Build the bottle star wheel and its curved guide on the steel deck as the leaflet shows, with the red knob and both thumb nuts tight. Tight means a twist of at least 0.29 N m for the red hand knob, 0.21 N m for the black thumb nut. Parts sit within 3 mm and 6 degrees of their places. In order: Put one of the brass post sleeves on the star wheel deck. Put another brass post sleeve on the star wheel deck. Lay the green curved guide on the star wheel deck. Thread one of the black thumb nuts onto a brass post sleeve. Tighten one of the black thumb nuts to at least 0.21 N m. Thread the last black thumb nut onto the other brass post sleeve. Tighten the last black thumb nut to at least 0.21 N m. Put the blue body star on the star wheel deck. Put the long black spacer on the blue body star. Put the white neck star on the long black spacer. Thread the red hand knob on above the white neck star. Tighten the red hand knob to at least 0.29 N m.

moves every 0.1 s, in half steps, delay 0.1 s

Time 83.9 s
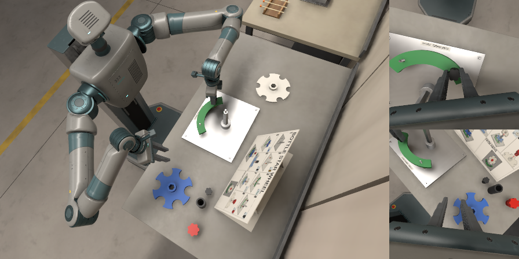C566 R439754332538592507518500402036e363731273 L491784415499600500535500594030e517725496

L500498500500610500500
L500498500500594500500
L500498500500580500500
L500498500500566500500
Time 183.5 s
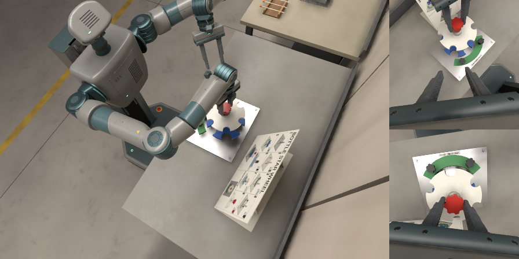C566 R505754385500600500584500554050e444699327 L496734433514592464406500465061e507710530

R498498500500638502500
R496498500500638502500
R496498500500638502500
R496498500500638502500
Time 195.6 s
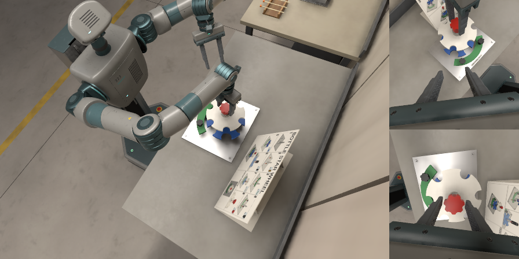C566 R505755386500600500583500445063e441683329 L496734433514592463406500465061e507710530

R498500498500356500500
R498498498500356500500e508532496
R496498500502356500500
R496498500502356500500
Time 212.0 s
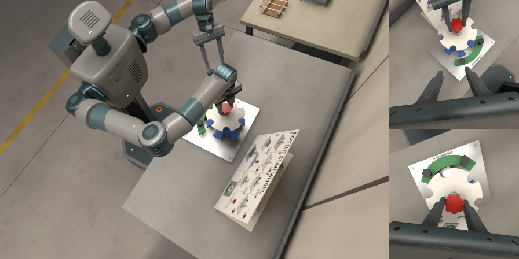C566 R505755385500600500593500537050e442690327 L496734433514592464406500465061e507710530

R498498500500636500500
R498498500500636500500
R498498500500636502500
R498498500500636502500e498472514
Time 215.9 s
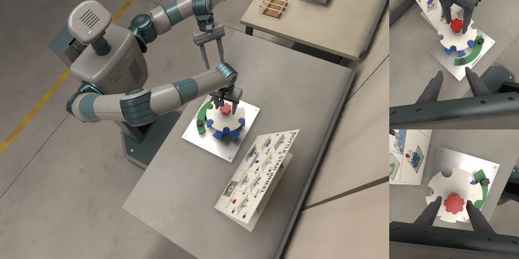C566 R505755385500600500408500540069e436661342 L496734433514592464406500465061e507710530

R496484500
R496466498
R490442488
R483430473
R470434445
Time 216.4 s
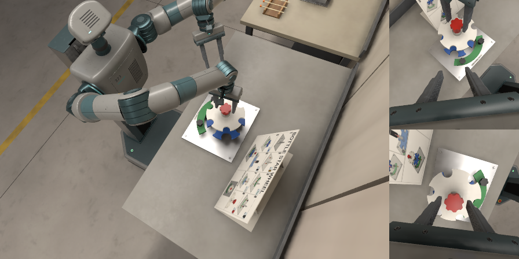C566 R504750384500600500408500540069e433658341 L496734433514592463406500465061e507710530

R457448421
R447462402
R443470398
R447472408
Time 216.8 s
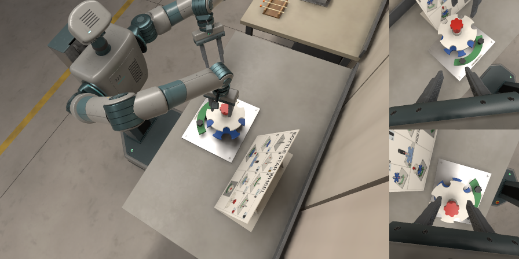C566 R498741372500600500408500540069e423653330 L496734433514592463406500465061e507710530

R453472420
R462474435
R470478445
R477484459
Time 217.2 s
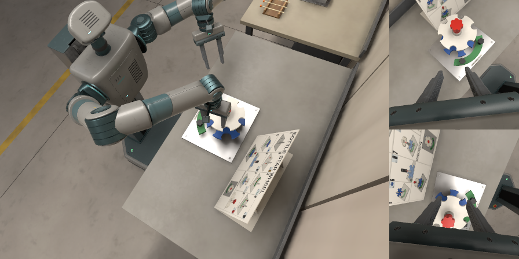C566 R491737359500600500408500540069e415651322 L496734433514592463406500465061e507710530

R483488471
R489492484
hold
hold
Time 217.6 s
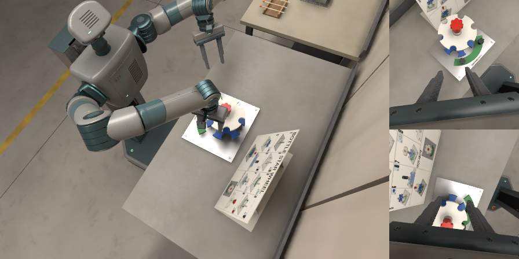C566 R489736354500600500408500540069e412651319 L496734433514592463406500465061e507710530

hold
hold
hold
hold
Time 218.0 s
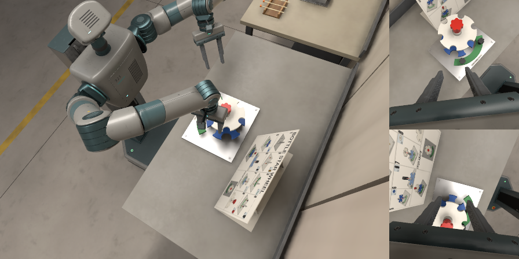C566 R489735354500600500408500540069e412651319 L496734433514592464406500465061e507710530

hold
hold
hold
hold
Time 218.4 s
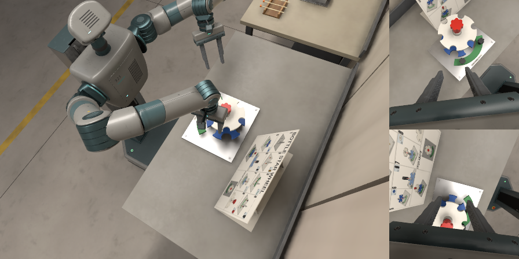C566 R489735354500600500408500540069e412651319 L496734433514592464406500465061e507710530

done
